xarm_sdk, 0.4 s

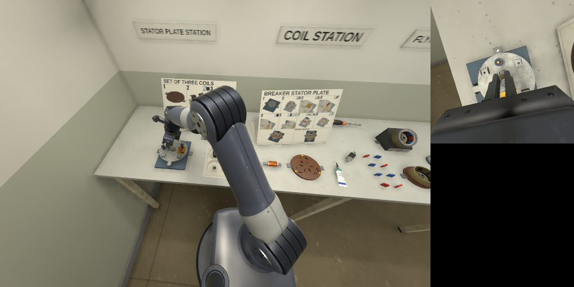R 445 451 926, -1 36 -93, 100 1 -1, 13. Base. Head 6 53. Camera 15 162 1531, 60 6 -80, 10 -100 0
arm.set_servo_cartesian([445.4, 451.1, 925.6, -179.5, -21.1, 90.6])
arm.set_gripper_position(99)
base.move(0.0, 0.0, 0.0)
head.move(5.6, 52.6)

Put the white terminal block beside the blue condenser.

arm.set_servo_cartesian([443.8, 454.0, 914.3, -179.4, -21.0, 90.1])
arm.set_gripper_position(0)
base.move(0.0, -0.2, 0.0)
head.move(5.5, 52.6)
